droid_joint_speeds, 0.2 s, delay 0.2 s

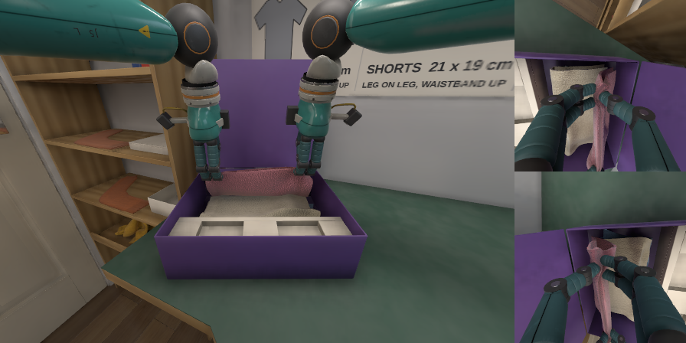R joints 85 42 -71 86 72 -80 -117, 562 -99 118, 25 1 -97, -97 1 -25, 0, tips 0 -9 145, 12 8 145, -12 9 145. L joints 83 39 -67 85 -110 84 63, 559 93 110, 23 1 -97, 97 1 23, 2, tips 0 7 144, 12 -12 146, -12 -13 146. Torso joints 480. Base. Head 0 24. Camera 200 0 269, 91 0 -41, 0 -100 0

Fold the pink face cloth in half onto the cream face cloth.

[-0.06, -0.05, -0.07, -0.08, 0.26, -0.06, -0.07, 1.00, 0.000, 0.000, 0.000, 0.000, 0.000, 0.000, 0.000, 0.000, 0.000, -0.11, -0.05, -0.01, -0.05, 0.18, 0.08, -0.05, 1.00, 0.000, 0.000, 0.000, 0.000, 0.000, 0.000, 0.000, 0.000, 0.000, 0.000, 0.000, 0.000, 0.00, 0.00, 0.00]
